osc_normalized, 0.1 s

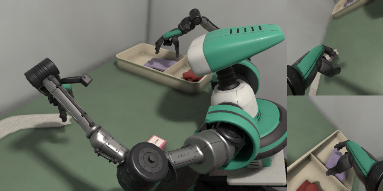R 475 -359 138, 2 -1 -100, 100 4 2, 89, tips 15 -5 125, 24 100 126, 7 98 126, -10 40 66, -21 39 60. L 614 300 146, -1 -2 -100, -40 92 -1, 36, tips 15 -21 124, 24 -72 125, 6 -73 125, -10 -41 66, -21 -39 60. Base. Camera 170 860 644, 27 -81 -52, -93 -36 6

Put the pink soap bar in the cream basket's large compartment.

[-0.013, 0.137, -0.005, 0.005, 0.001, 0.100, -1.00, 0.000, 0.000, 0.000, 0.000, 0.000, 0.000, 0.000, 0.000, 0.000, 0.000, 0.000, 0.000, 0.000, 0.000, 0.000, 0.000, 0.000, 0.000, 0.000, 0.000, 0.000, 0.24, 0.000, 0.000, 0.000, 0.000, 0.000, 0.000, 0.000, 0.000, 0.000, 0.000, 0.000, 0.000, 0.000, 0.000, 0.000, 0.000, 0.000, 0.000]
